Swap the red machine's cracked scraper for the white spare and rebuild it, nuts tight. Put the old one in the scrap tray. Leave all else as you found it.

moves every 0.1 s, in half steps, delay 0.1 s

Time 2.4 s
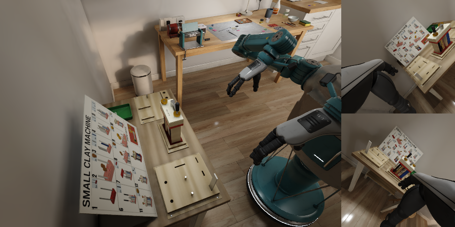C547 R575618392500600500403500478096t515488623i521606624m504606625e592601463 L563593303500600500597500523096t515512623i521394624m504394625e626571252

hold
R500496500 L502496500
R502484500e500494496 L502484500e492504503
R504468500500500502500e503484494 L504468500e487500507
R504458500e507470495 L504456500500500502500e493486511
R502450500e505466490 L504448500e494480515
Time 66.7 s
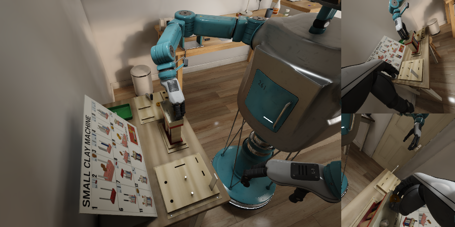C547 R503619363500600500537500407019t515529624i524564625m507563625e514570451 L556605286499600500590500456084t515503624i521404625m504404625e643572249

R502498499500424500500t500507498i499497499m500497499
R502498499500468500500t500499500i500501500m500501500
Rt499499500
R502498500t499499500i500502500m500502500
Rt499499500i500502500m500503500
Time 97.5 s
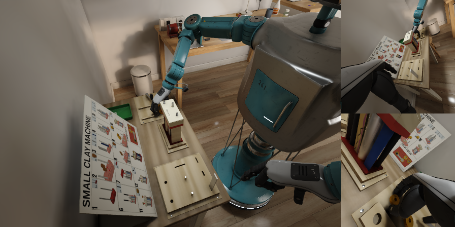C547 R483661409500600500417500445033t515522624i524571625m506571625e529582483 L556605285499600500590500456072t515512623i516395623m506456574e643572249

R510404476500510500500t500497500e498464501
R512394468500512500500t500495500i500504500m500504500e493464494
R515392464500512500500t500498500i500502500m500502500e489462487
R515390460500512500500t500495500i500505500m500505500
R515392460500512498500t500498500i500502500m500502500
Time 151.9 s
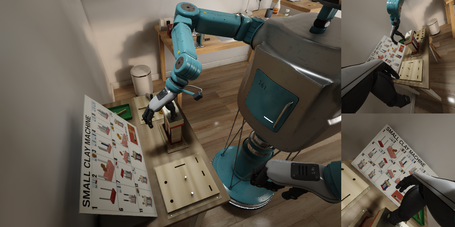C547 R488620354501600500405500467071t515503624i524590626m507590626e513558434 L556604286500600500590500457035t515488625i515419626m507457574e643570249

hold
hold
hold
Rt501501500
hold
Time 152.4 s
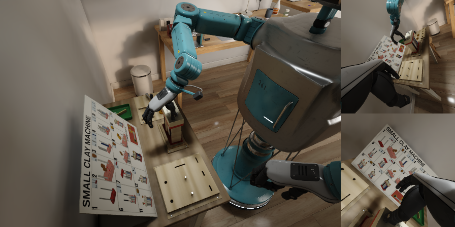C547 R488620354500600500405500467071t515503624i524590626m507590626e513557434 L556604286500600500590500457035t515488625i515419626m507457574e643570249

R502490500
R502474500
R500472500
R500484500
hold
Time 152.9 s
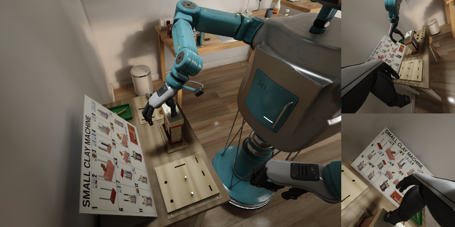C547 R489616354500600500405500467071t516504624i524590626m507590626e514556435 L556604286500600500590500457035t515488625i515419626m507457574e643570249

hold
hold
R499484504
R497468512t500502500i500498500m499498500
R496464534500498500500t500507500i499497500m499497499
R495470558500494500500t500502500i500498500m500498500
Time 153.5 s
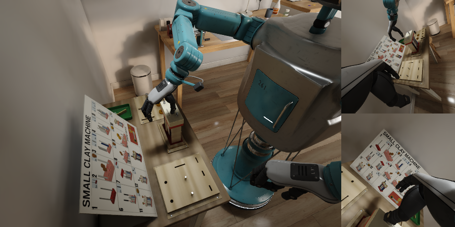C547 R488611356500600500406500467069t516505624i524589626m506589626e514554436 L556604285500600500590500457035t515488625i515419626m507457574e643570249

R492484588500492500500t500504500i500498500m500498500e514494596
R489498608500490500500t500513499i500493500m500493499e521506614
R489506617500488498500t499500500i499500500m500499500e529518620
R488516612500488498500t500509500i499495500m500494500e537524613
R490538594500490500500t500497500i500498500m500499500e538532593
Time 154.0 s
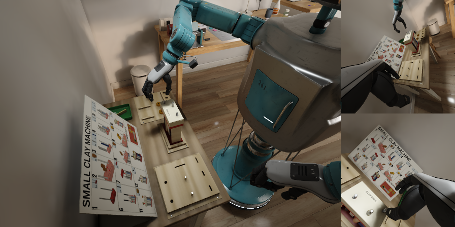C547 R486609382500600500409500459056t515513624i523584626m506584625e519555462 L556604286500600500590500457035t515488625i515419626m507457574e643570249

R493566574500490500500t500501500i501498500m500498500e531540571
R495590558500490498500t499500500m500499500e523546551
R494604550500490500500t500508500i500497500m500496500e519546540
R495612546500490500500t500502500i500496500
R496610544500490500500t501508499i499494499m500496499
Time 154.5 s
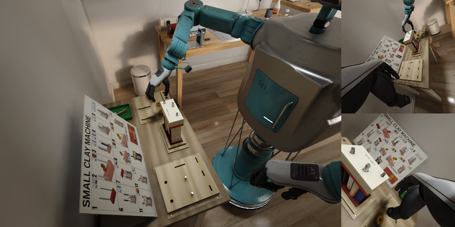C547 R484631400500600499413500450047t515518624i524581626m506579625e526565480 L556605286500600500590500457035t515488625i515419626m507457574e643570249

R497600540500490500500t500499500i500498500m500498500
R496588534500492500500t500503500i500498500m500498500
R497570520500496500500t500509499i500495500m500495500
R498548508t500501500i500499500m500499500
R500524502t500496500i500499500
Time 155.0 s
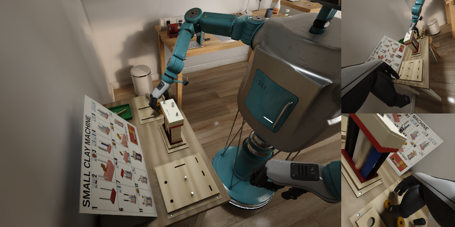C547 R483654408500600500417500444035t515524624i524574625m506574625e529576484 L556604286500600500590500457035t515488625i515419626m507457574e643570249

Ri500501500
R500500500
hold
hold
R500512502t500502500i500499500e496500493
R499526504502498500500t500507500i500497500m500498500
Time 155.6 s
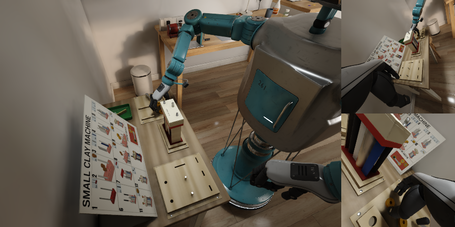C547 R483656408500600500417500445042t515518624i524575625m506575625e529577484 L556604286500600500590500457035t515488625i515419626m507457574e643570249

R498532501t500505500i500495500m500496500
R500530500t500504500i500495500
R500516500t500503500i500495500m500496500
Rt500503500i500495500m500496500
Rt500503500i500495500m500496500
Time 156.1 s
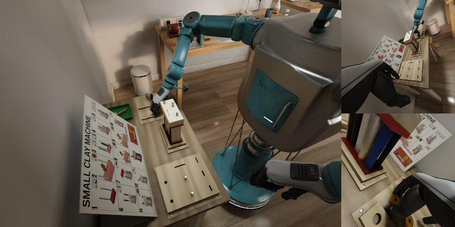C547 R483663409500600500417500444031t515524624i524569625m506571625e528579482 L556605286500600500590500457035t515488625i515419626m507457574e643570249

Rt500503500i500495500m500496500
Rt500504500i500495500m500496500
Rt500499500i500500499m500496500
Ri500501500m500496501
Rt500499500m500496501
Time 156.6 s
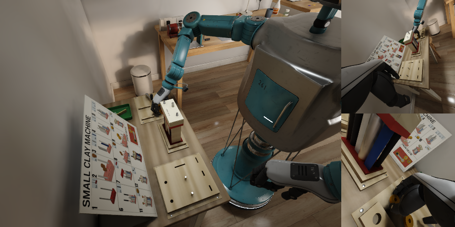C547 R483663409500600500417500444023t515526625i524564626m506565625e528579482 L556604286500600500590500457035t515488625i515419626m507457574e643570249

R500498500t500504500i500499500m500500499
R500480498t500510498i499496499m500499498
R501456496500496502500
R505434489500476500500m500497499
R508424483500452500500t501508498i500495499m500495499
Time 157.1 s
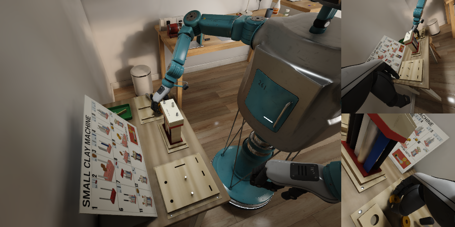C547 R483658408500600500418500443021t515528624i524565625m506565625e528578483 L556604286500600500590500457035t515488625i515419626m507457574e643570249

R509422478500438500500t501509497m500495498e501444502
R512426476500436500500t501511497i499494498m500494498e499450496
R510424474500432498500t501513497i499493498m500493498e494470490
R511422472500430498500t501514496m500493497e489484485
R513422470500426500500i499493498e483486475
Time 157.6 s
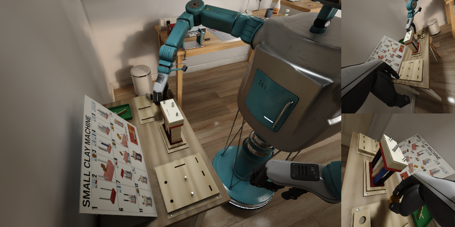C547 R486638403500600501458500409020t515528624i524564625m506564625e529566483 L556604286500600500590500457035t515488625i515419626m507457574e643570249

R514416468500424500500
R516418469500422500500
R516424467500422498500
R517434461500424498500
R522448452500424500500e464482418
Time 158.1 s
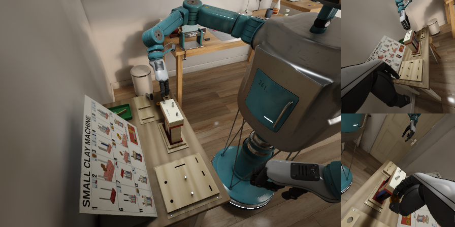C547 R489617395500600500526500403020t516529624i524564625m507564625e523563473 L556605286500600500590500457035t515488625i515419626m507457574e643570249

R529468439500424500500e465484403
R531486427500424500500
R535498422502424500500
R535500420502426500500
R534506426500430500500e494506377
